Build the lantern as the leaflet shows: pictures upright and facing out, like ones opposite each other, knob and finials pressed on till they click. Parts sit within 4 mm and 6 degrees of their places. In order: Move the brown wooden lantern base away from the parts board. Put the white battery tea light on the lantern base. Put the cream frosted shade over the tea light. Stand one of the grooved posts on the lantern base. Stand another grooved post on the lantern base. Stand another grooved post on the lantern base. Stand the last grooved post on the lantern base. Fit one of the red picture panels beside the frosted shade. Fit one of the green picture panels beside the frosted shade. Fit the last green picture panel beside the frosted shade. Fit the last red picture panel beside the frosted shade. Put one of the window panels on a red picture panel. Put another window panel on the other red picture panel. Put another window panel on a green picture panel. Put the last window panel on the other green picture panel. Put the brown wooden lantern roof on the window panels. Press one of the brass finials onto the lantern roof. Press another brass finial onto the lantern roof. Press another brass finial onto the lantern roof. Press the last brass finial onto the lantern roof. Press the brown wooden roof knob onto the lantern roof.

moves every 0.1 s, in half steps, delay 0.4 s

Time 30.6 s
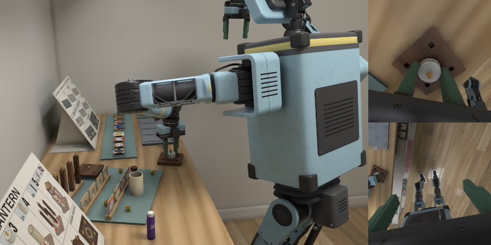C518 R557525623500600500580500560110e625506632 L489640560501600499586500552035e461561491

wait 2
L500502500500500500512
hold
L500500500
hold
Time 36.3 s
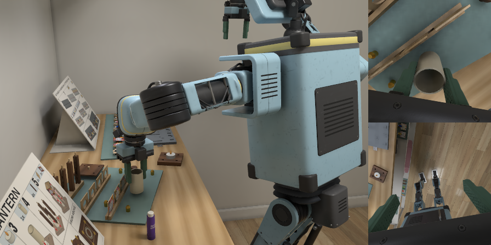C518 R557525623500600500580500560110e625506632 L463630491500600500580500559043e490549424

L535488592500518500500
L535486592500520500500
L535488592500520500500
L534488594500520500500
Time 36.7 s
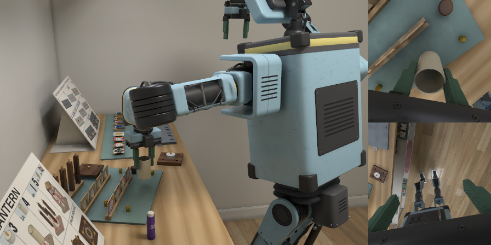C518 R557525623500600500580500560110e625506632 L468625507500600500585500552043e481550433

L535488592500518500500e462498602
L535488592500518500500e468494605
L534490594502518499500
L535500588502516499500
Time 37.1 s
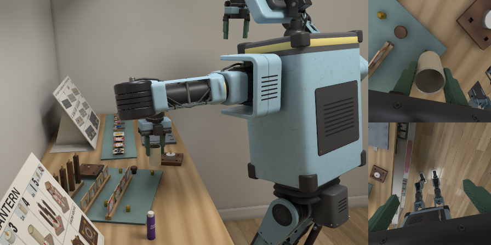C518 R558525623500600500580500560110e625506632 L476623527500600500592500539043e469552452

L530508581500512500500
L519526552500508500500
L509534523
L501524504
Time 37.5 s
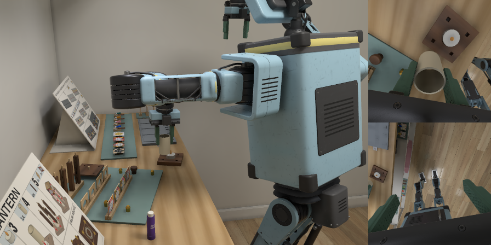C518 R558525623500600500580500560110e625506632 L485621550500600500597500525043e461552480

hold
hold
hold
L501506502
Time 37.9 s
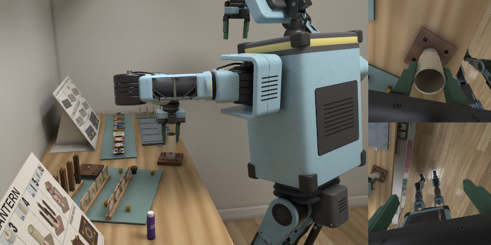C518 R558525623500600500580500560110e625506632 L489625560500600500598500520043e461555489

L501512502
L500512500
L500510500
L500510500
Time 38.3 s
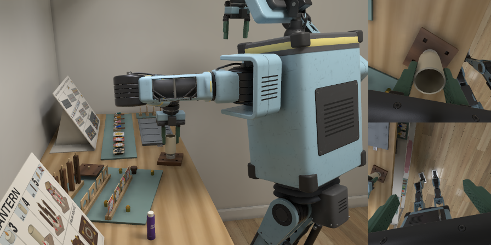C518 R558525623500600500580500560110e625506632 L488626560500600500598500520043e461555489

L500512500
L500512500
L500512500
L500510500
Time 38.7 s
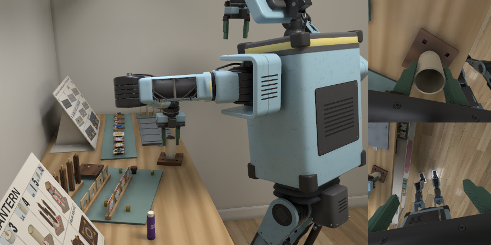C518 R558525623500600500580500560110e625506632 L489629560500600500598500520043e461556490

L500506500
hold
L500502500
hold
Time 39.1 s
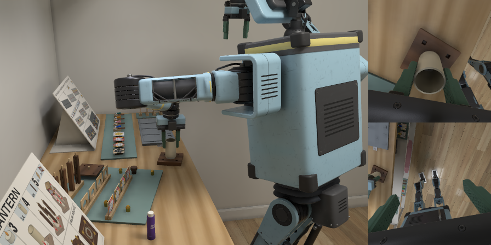C518 R558525623500600500580500560110e625506632 L489632560500600500598500520043e461558490

hold
L500500500502500499510
hold
hold
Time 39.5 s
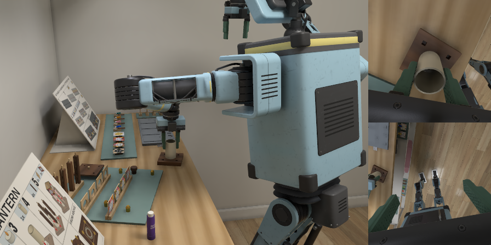C518 R558525623500600500580500560110e625506632 L489632560500600500598500520043e461558490

hold
hold
hold
L500484500e498486501
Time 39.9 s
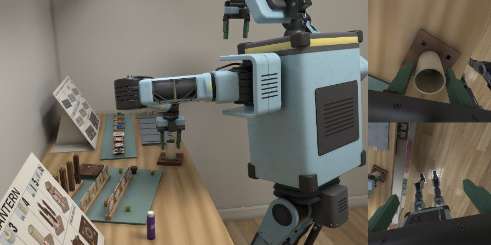C518 R558525623500600500580500560110e625506632 L489632560501600501598499520053e461558490

L500466500
L500452500
L497448495500500500474
L472454478498502501500
L443464457498506501500
L424476441500508500500
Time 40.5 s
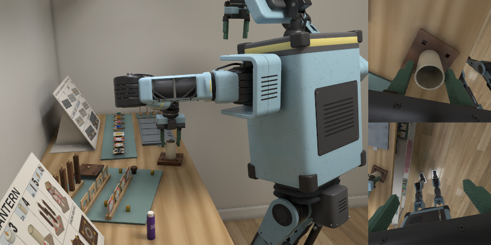C518 R557525623500600500580500560110e625506632 L489629560501600501598499520053e460556489

L415482435500508500500
L413484431500508500500
L414484433500510500500
L413484434500510500500
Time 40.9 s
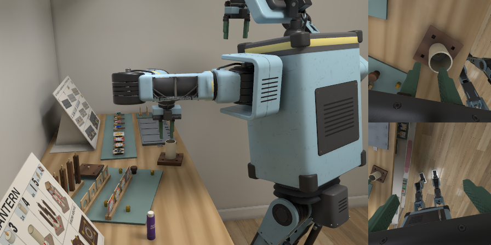C518 R558525623500600500580500560110e625506632 L482619555500600500598500518027e461552482

L413484434498510501500
L414484433498510501500
L414484433500512500500
L414484433500512500500
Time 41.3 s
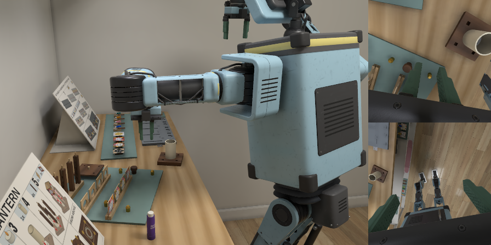C518 R558525623500600500580500560110e625506632 L461615539500600501599499510027e465551460

L414484433498510501500
L413484434498510501500
L413484434500510503500
L414486433500508503500
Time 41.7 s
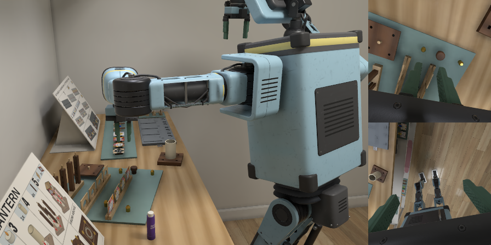C518 R558525623500600500580500560110e625506632 L444612526501600501600499503027e468550452

L420490438500506500500
L439502455500506500500
L462512473
L482510488
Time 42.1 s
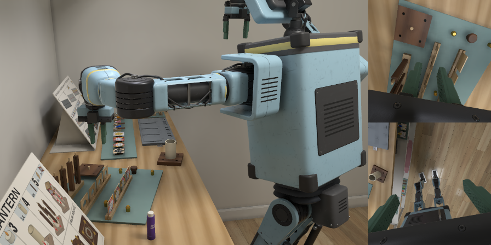C518 R558525623500600500580500560110e625506632 L425608511500600500600500495027e470550448

hold
hold
L500500500
L500502500
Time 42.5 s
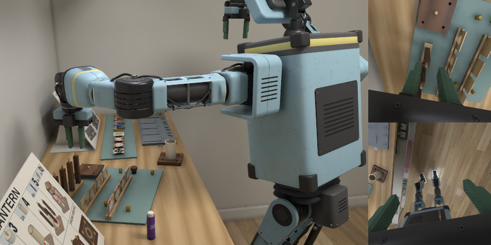C518 R557525623500600500580500560110e625506632 L412608501501600501600499491027e470550449

L500510500
L501518502
L500524503
L500528503
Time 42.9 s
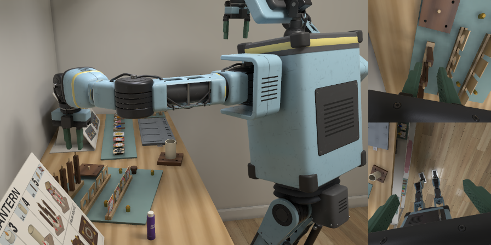C518 R558525623500600500580500560110e625506632 L411608500500600500600500491027e470550450

L500528500
L500528500
L500528500
L500528500
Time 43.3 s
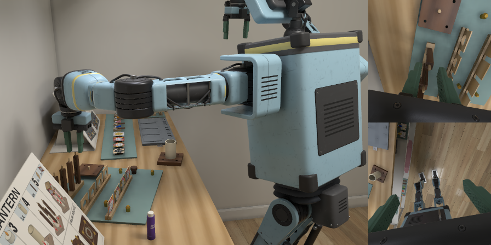C518 R558525623500600500580500560110e625506632 L411613501500600500600500491027e469551450

L500520500
hold
L500502500
L500502500500500500473
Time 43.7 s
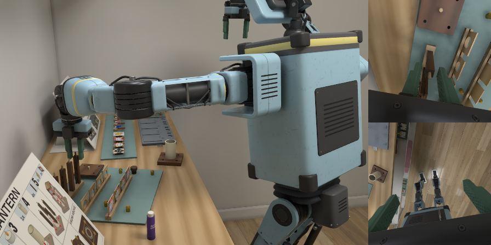C518 R558525623500600500580500560110e625506632 L411618500500600500600500491027e469552450

hold
hold
hold
hold
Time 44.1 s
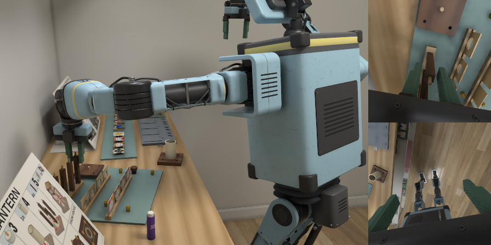C518 R558525623500600500580500560110e625506632 L411621500500600500600500491025e469552451

hold
L500486500
L500470500
L500450500
L505438504
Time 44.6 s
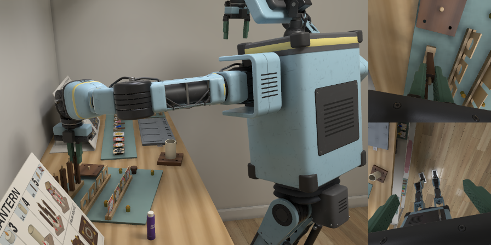C518 R558525623500600500580500560110e625506632 L411621500500600500600500491013e469552451

L528444519
L551454538
L568462552
L578466560
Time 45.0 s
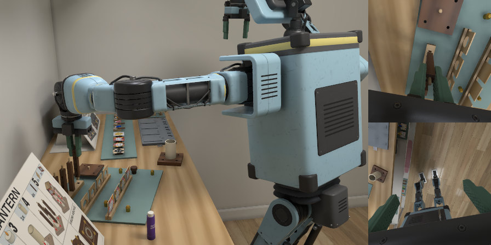C518 R558525623500600500580500560110e625506632 L411613501500600501600500491013e469551450

L582468562
L582470562
L581470563
L581470563499502498500
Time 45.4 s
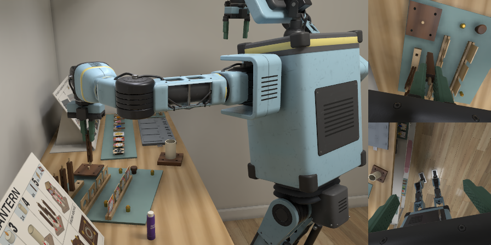C518 R558525623500600500580500560110e625506632 L423603510500600500600500491013e470550448

L581468563e484490533
L580470562
L582470562
L582474562
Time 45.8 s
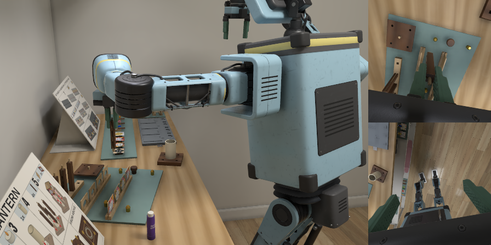C518 R558525623500600500580500560110e625506632 L441596523500600500600500491013e469549450

L582476565
L583484564
L583494564e485488574
L583504564e488488577
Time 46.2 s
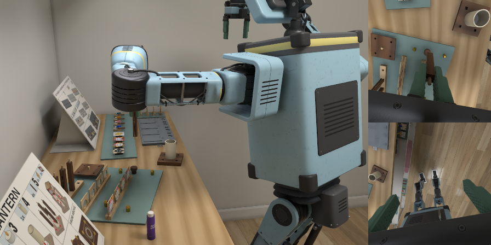C518 R558525623500600500580500560110e625506632 L459589537500600500600500491013e465547459

L581518563e493496581
L576538559
L564560550
L552580539
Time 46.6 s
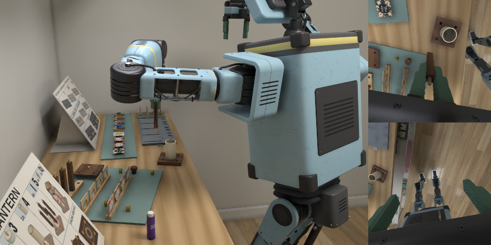C518 R558525623500600500580500560110e625506632 L477587551500600500600500491013e462546474

L532590529
L519594516
L507578507e501530509
L501558502501502502500
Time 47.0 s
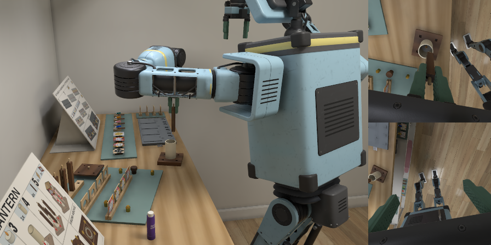C518 R558525623500600500580500560110e625505632 L493597563500600499600500491013e461547491

L499530498
hold
L500500500
hold
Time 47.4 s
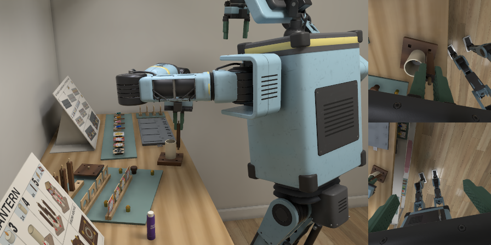C518 R557525623500600500580500560110e625506632 L496615566500600500600500490013e461555497

hold
L499504498502500499500
L499508498
L500510500
L501508502
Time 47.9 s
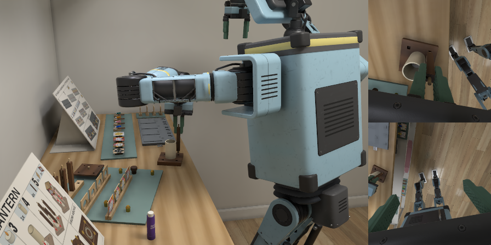C518 R558525623500600500580500560110e625506632 L497617566500600500599500490013e461557497

L501508502
L500508500
L500510500
L500516500
